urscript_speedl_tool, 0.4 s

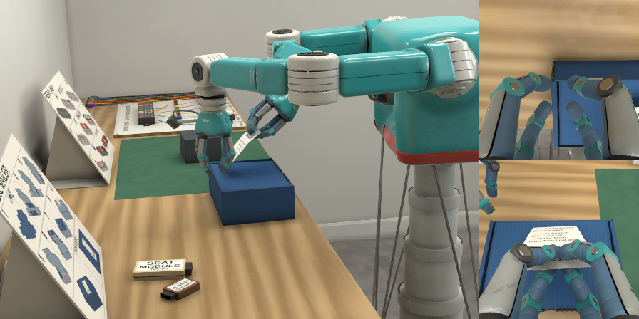R 16 394 1726, -75 65 -11, 35 54 76, 0, tips 0 -7 121, 8 0 120, 0 6 122, -6 0 122. L -72 435 1580, -1 100 0, -80 -1 60, 28, tips 0 21 123, 20 0 123, 0 -20 123, -21 0 123. Base. Camera 1372, -1 26 97, 100 4 0

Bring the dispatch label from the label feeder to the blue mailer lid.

speedl(in_tool([-0.030, -0.008, 0.004, 0.00, 0.00, 0.00]), a=5) # right
rq_move(255) # right
set_thumb([0.000, 0.000, 0.000]) # right
set_index([0.002, 0.000, -0.002]) # right
set_middle([0.000, 0.000, 0.000]) # right
set_ring([0.000, 0.000, 0.000]) # right
speedl(in_tool([0.000, 0.000, 0.000, 0.00, 0.00, 0.00]), a=5) # left
rq_move(198) # left
set_thumb([0.000, 0.000, 0.000]) # left
set_index([0.000, 0.000, 0.000]) # left
set_middle([0.000, 0.000, 0.000]) # left
set_ring([0.000, 0.000, 0.000]) # left
set_base([0.000, 0.000, 0.000])
